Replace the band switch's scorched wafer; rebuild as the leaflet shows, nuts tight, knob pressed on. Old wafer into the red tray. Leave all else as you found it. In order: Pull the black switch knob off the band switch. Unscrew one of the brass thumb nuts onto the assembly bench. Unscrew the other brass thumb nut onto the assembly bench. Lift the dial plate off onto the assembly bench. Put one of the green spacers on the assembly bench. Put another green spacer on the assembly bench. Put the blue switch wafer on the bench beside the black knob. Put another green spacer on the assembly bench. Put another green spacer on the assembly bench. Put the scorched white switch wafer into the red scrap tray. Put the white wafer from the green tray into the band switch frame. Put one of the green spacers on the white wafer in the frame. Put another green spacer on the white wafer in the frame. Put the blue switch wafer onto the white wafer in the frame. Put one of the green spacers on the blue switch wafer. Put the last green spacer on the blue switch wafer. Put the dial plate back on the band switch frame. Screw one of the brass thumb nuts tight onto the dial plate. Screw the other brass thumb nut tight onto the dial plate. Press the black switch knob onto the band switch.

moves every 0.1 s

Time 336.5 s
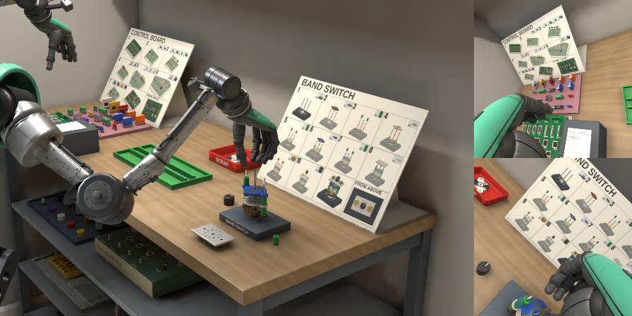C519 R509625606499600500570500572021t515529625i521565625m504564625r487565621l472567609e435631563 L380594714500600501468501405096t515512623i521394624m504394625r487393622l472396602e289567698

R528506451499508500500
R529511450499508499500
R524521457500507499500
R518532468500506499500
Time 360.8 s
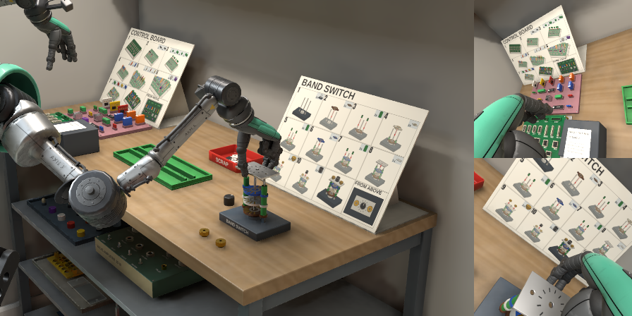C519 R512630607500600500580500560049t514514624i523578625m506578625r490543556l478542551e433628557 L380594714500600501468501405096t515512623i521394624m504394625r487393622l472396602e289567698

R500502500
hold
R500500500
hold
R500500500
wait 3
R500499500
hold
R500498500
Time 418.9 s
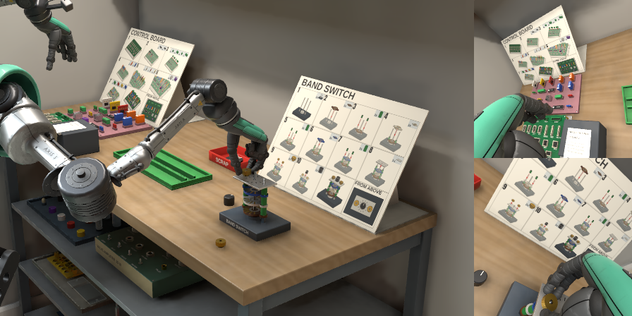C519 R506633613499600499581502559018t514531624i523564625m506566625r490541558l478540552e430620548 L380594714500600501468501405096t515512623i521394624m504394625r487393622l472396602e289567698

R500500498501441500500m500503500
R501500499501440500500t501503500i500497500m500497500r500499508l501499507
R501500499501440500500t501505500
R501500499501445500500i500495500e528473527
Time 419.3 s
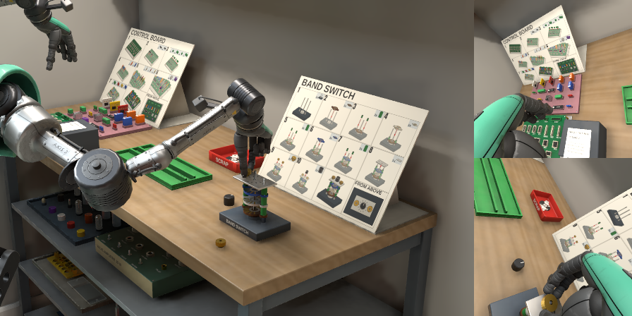C519 R506633613499600499509501600018t515531624i523563625m506565625r490540564l479539558e438616555 L380594714500600501468501405096t515512623i521394624m504394625r487393622l472396602e289567698

R500499500501466500500t500499500i500495500m500495500
R500499500500489499500t500501500i500499500m501500500
Rt501513496i499495498m500495498r500501499l500501499
Rt502526490i498490496m500491495r500500497l501500498
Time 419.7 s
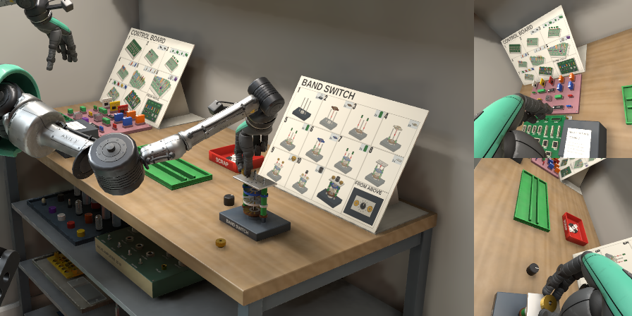C519 R506633613500600500480500598015t515532624i524561625m506563625r490540566l479539559e442611559 L380594714500600501468501405096t515512623i521394624m504394625r487393622l472396602e289567698

Rt503532486i498486494m499486493l501500497
Rm499486493r500500497l501500497
R499499501500503500500i498486494m499485493r500500497
R499499501500516500500m500486494r500500497l500500498
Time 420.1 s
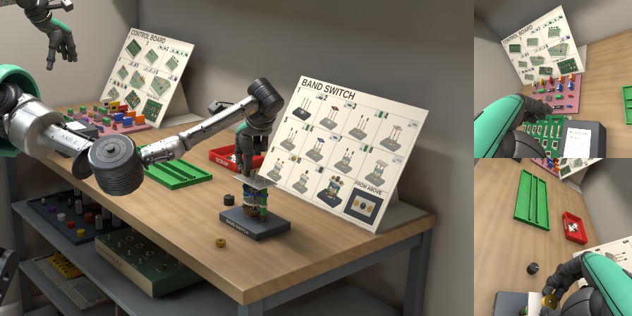C519 R506633612500600500481500598011t515534624i524559624m506562624r490540562l479539556e442611559 L380594714500600501468501405096t515512623i521394624m504394625r487393622l472396602e289567698

R499499501500530500500i497487495r500500497l500500498
R499499501500538500500r500500497l500500498e480517480
R499499501500540500500
R499499501500540500500t505530486r500501498l500501498
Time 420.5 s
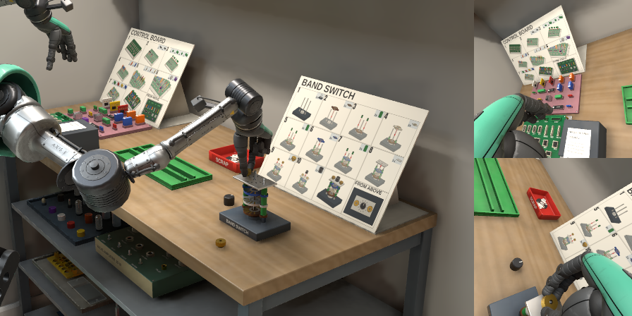C519 R506633612499600499523501597012t514534624i524559625m507562625r491540559l479539554e435618552 L380594714500600501468501405096t515512623i521394624m504394625r487393622l472396602e289567698

R499499501500540500500
R499499501500539500500e488502488
R499499501500539500500t506529487m499485493r499501499l500501499
R499499501500540500500
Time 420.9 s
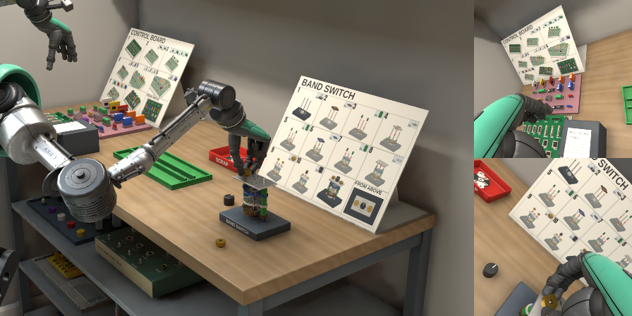C519 R506633613500600500576501565012t514535624i524559625m507563625r490541557l479540552e430620547 L380594714500600501468501405096t515512623i521394624m504394625r487393622l472396602e289567698

R500499501500540500500
R500499501499540500500r500501499l500501499
R500499501499537500500
R500499501500524500500e508491504
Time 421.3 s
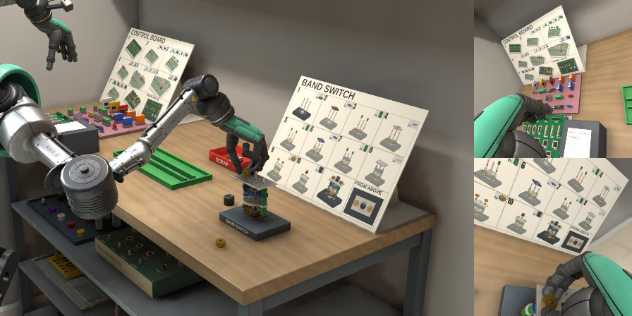C519 R506633613500600500599500514012t514534624i524559625m507563625r490542556l478542551e432618548 L380594714500600501468501405096t515512623i521394624m504394625r487393622l472396602e289567698

R500499500
Rt508529487r500501499
hold
Rt506523491i498490496m499488495r500501500
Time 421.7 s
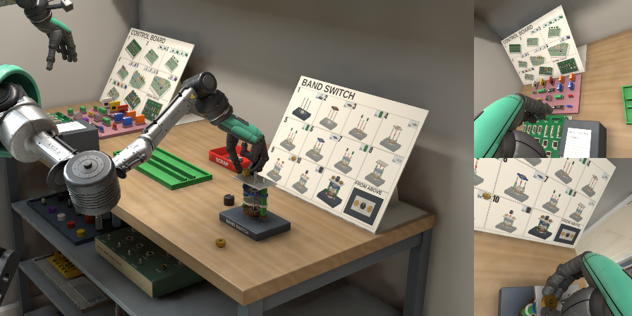C519 R506633613500600500600500506012t515534624i524559625m507563625r490543556l478542551e433616548 L380594714500600501468501405096t515512623i521394624m504394625r487393622l472396602e289568698

R500499500500499500500t501508498i499496499m500496499r500500501
R500499500500493500500t499500500i500501500m500501500
R499499499500474501500t499499500i500501500m500501500r500499500
R499500499500454501500t499499500i500502500m500502500
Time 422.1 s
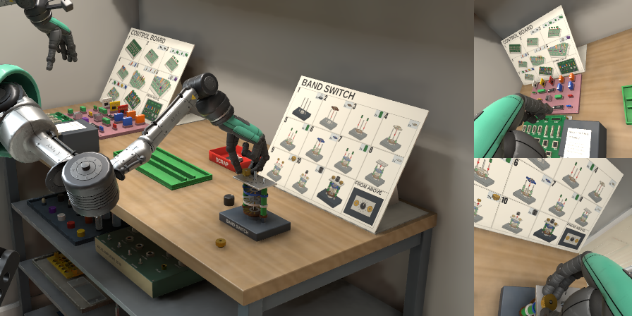C519 R506633613499600499598501522015t514533624i524562625m507564625r490542556l478542551e431617548 L380594714500600501468501405096t515512623i521394624m504394625r487393622l472396602e289568698

R499500499501443500500t499498500i500502500m500502500
R500500498501441500500t500494500i500504500m500504500r500499501l500499501
R500500498501440500500t500493500i499505500m500504500r500499502l501497503e513493511
R501499499501440500500t501503500i499498500m500497500r500498510l501497509
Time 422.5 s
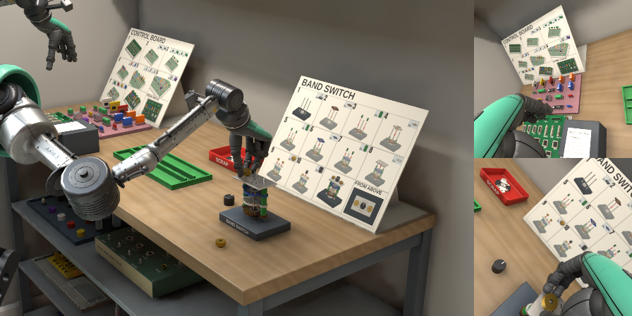C519 R506633613499600499559501581022t514529624i524565625m507567625r490541557l478541551e433619550 L380594714500600501468501405096t515512623i521394624m504394625r487393622l472396602e289567698

R501499499501440500500m500495500
R501500500501445500500t501506500
R501499500501466500500t500505500i500495500
R500499500500489500500t500506498i500498499m500497499
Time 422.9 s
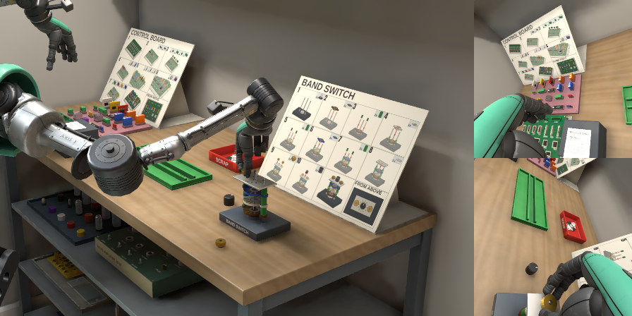C519 R506633613499600500480500598017t515531625i524562625m506564625r490540566l479539560e442611559 L380594714500600501468501405096t515512623i521394624m504394625r487393622l472396602e289567698

Rt501518493i499493497m499492496r500501498l500501498
Rt502522491i498491496m499489495r500500497l501500497
hold
Rt502521492i498491497m500489495r500500497l501500497
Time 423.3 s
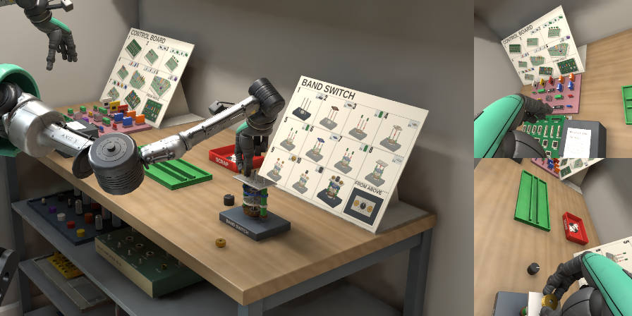C519 R506633612499600500480500598012t515534623i523561624m506563625r490540564l479539558e442611559 L380594714500600501468501405096t515512623i521394624m504394625r487393622l472396602e289567698

Rm500489496r500500497
Rl500500497
R499499500500509499500i499491497r500500497l500500498
R499499501500524499500e486511483
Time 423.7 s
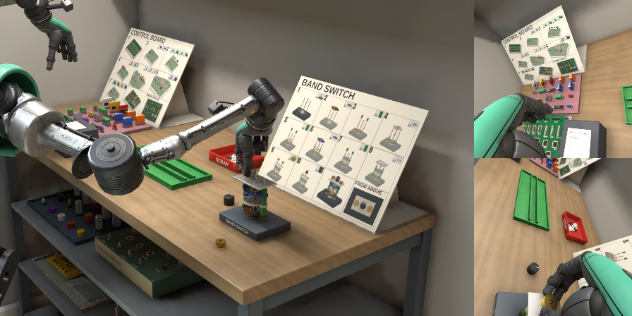C519 R506633612499600499481500598012t515534624i523560624m506563625r491540561l479539555e442612559 L380594714500600501468501405096t515512623i521394624m504394625r487393622l472396602e289567698

R499499501500535500500t503523491i499490497m500489495r499500497l500501498
R499498501500539500500t504524490m500488495r499501498
R500499501500540500500t506525490
R500499501500540499500m499487494r500501499l500501499
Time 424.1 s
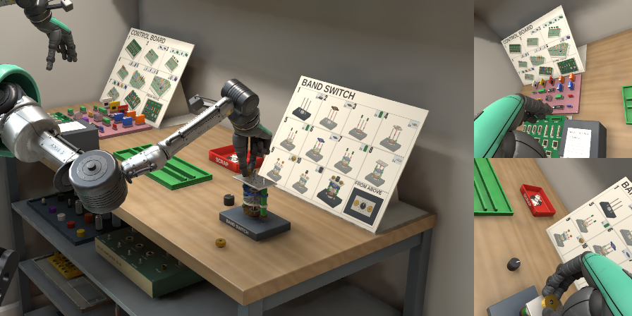C519 R506633613499600499536501593012t512534624i524559624m507563625r490540558l479540552e434618551 L380594714500600501468501405096t515512623i521394624m504394625r487393622l472396602e289567698

R500499501500540499500t508528488i497489496m499485493r500501499
R500499501500540500500t508529487r500501499l500501499
R500499501501534500500r500501499l500501499e494498493
R500499501500524500500r500501499
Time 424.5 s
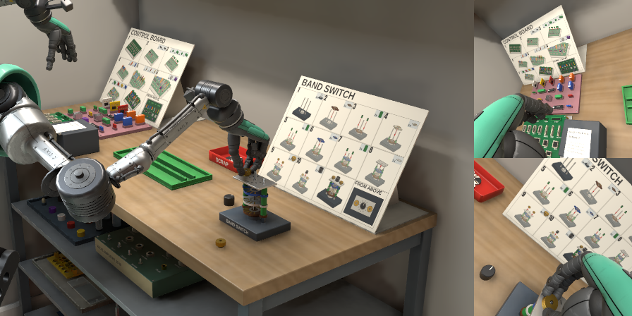C519 R506633613500600500576500565012t511534624i524559624m507563625r490541557l478541551e429619547 L380594714500600501468501405096t515512623i521394624m504394625r487393622l472396602e289567698

R500499500500517500500t510530487r500501499
R501499500500514500500
R501499500500513500500
R500500500500498500500
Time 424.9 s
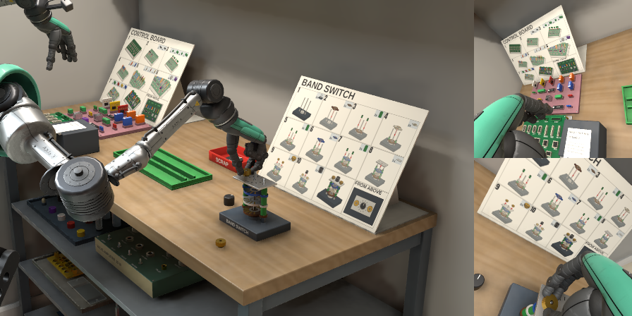C519 R506633613500600500590500543012t511534624i524559624m507563625r490542556l478542551e429619546 L380594714500600501468501405096t515512623i521394624m504394625r487393622l472396602e289567698

Rt512530486r500501500
hold
hold
hold
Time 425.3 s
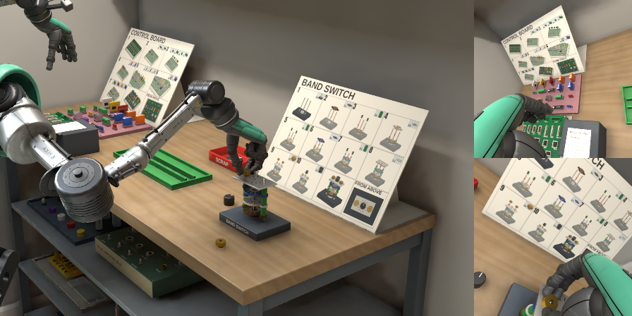C519 R506633613501600500588499548012t513534624i524559625m507563625r490543556l478542551e429619546 L380594714500600501468501405096t515512623i521394624m504394625r487393622l472396602e289567698

Rt508523491i498491497m499488495
R500499500t503508498i499497499m500496499
Rt500499500i500501500m500501500
Rt500499500i500501500
Rt500499500i500502500m500502500
Rt501498500i500503500m500502500
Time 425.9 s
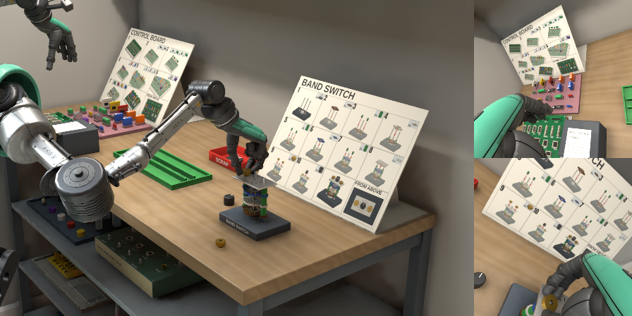C519 R506633613500600500588499548016t512532624i524561625m506565625r490543556l478542551e429619546 L380594714500600501468501405096t515512623i521394624m504394625r487393622l472396602e289567698

Ri500503500m500503500
hold
R500498500t501497500i500502500m500502500r500499501l500500501
R499491500t501495500i500504500r500497503l500499504
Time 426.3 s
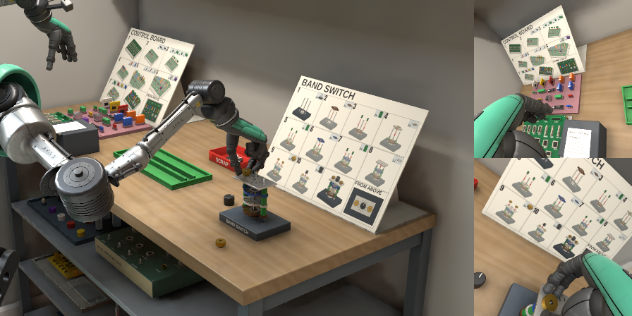C519 R506633613500600500588500548021t513530624i524564625m506568625r490543556l478542551e429619546 L380594714500600501468501405096t515512623i521394624m504394625r487393622l472396602e289567698

R499484498t501496500r500498506l500499503
R495482490500499500500t501497500r500500505l501498505
R491486479500498500500r500500503l500500503
R485496466500496500500r500500502l500500503e479511486
